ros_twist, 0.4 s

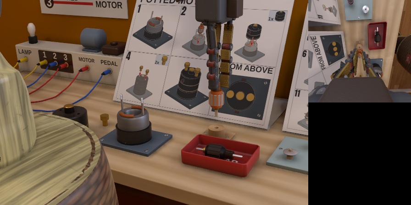R 524 -110 133, -1 0 -100, -100 1 1, 14. Camera -253 -459 411, 78 51 -36, 53 -85 -5

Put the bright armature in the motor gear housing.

twist: {linear: {x: -0.065, y: 0.112, z: 0.149}, angular: {x: 0.00, y: -0.01, z: 0.00}}
gripper: {position: 0.007}
